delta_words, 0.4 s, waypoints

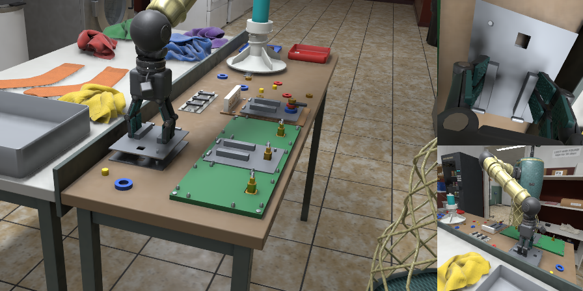R -129 467 1059, 0 100 0, -95 0 30, 70. Camera 515, 2 42 91, 100 -5 0

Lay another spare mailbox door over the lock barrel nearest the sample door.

R right 46 up 46 away 20 ccw 19 close 10
